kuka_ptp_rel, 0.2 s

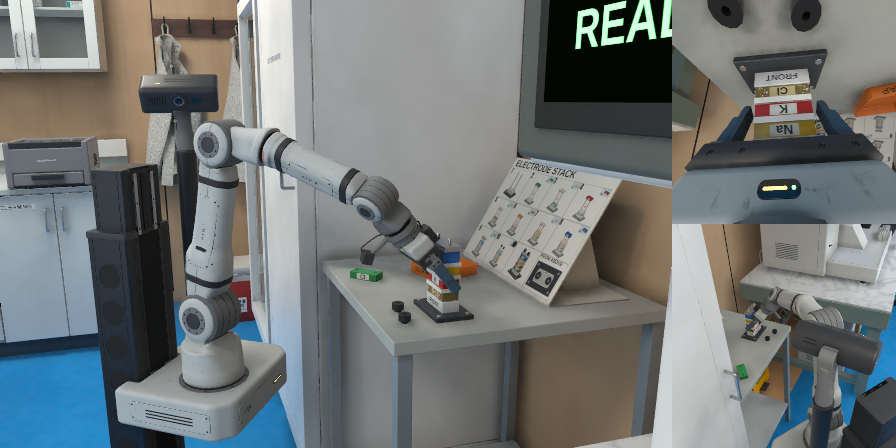R joints 8 4 107 38 44 -64, 597 21 70, 53 36 -77, -56 83 0, 92. Torso joints 223. Base. Camera 776 -1106 430, -33 92 -21, 94 34 -2

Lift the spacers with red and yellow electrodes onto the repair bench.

PTP_REL {A1 -0.03, A2 0.06, A3 -0.05, A4 -0.07, A5 0.02, A6 0.07}
GRIP(62.1)
